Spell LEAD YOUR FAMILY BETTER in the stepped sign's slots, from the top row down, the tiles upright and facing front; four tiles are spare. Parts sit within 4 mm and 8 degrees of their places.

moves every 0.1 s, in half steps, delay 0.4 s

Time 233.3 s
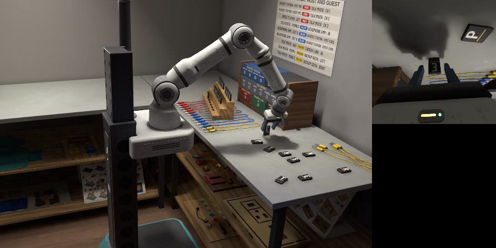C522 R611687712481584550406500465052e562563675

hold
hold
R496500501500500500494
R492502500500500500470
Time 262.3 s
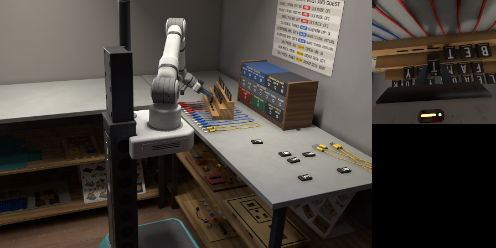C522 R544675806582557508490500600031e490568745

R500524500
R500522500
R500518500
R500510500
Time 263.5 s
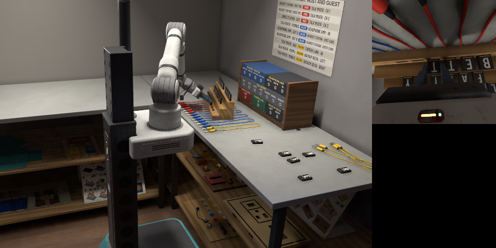C522 R544683807582557508490500599037e490573748

R494490499
R484474498
R477460492498500501500
R477456484495502505500
R493454463489508510500
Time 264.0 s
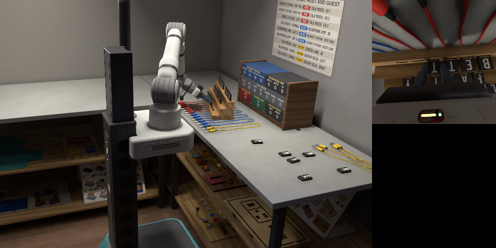C522 R543683807582557508490500599035e490573748

R511450431482516514500
R531446401476520521509
R541448380471522526500
R549454372468522527500
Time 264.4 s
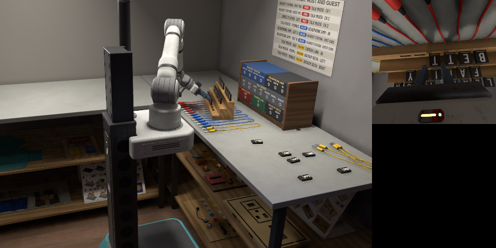C522 R540677805581558507490502599035e488568745

R552464369468522529500
R556472370469520531500
R558478368471520534500
R560484369473518534500
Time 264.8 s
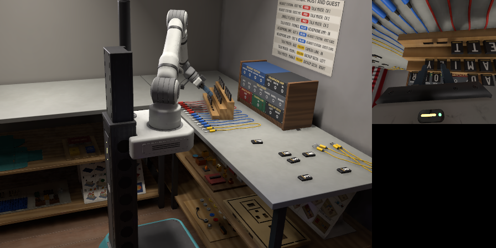C522 R545667788573568489500516599035e493556735

R562490371476518537500
R565498374478516538500
R566504377482514539500
R566508378484512539500
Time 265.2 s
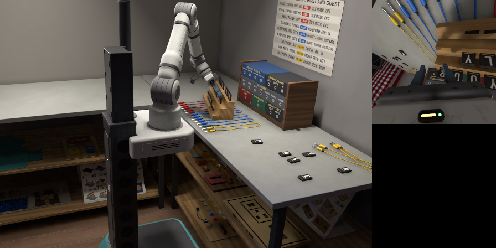C522 R555661762554576465508537593044e503547723

R567510381488512540500
R567512381492512539500
R567516383496510538500
R565516382499508537500
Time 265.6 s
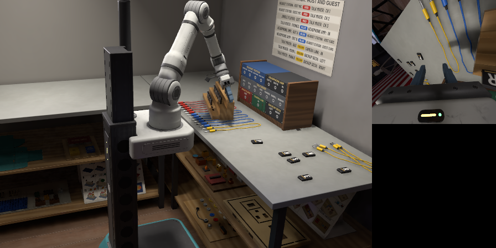C522 R568660737529580448506552585044e516544714

R565518382501506535500
R567518383503504536500
R566518385506504534500
R564518384508502533500
